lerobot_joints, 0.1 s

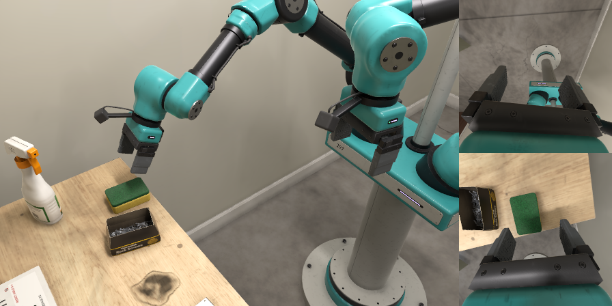R joints -9 49 73 -36 38 29, 843 -210 102, 46 1 -89, 0 -100 -1, 80. L joints -21 18 96 -19 75 19, 557 202 288, 0 0 -100, -14 -99 0, 94. Camera 1020 532 698, -41 -67 -62, -85 52 0
{"right_j1.pos": -8.5, "right_j2.pos": 48.8, "right_j3.pos": 73.2, "right_j4.pos": -36.3, "right_j5.pos": 37.7, "right_j6.pos": 29.0, "right_grip.pos": 85, "left_j1.pos": -20.8, "left_j2.pos": 18.1, "left_j3.pos": 95.5, "left_j4.pos": -19.5, "left_j5.pos": 74.6, "left_j6.pos": 19.4, "left_grip.pos": 100}

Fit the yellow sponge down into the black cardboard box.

{"right_j1.pos": -8.6, "right_j2.pos": 52.2, "right_j3.pos": 70.9, "right_j4.pos": -39.1, "right_j5.pos": 34.9, "right_j6.pos": 31.2, "right_grip.pos": 85, "left_j1.pos": -20.8, "left_j2.pos": 18.1, "left_j3.pos": 95.5, "left_j4.pos": -19.4, "left_j5.pos": 74.6, "left_j6.pos": 19.4, "left_grip.pos": 100}
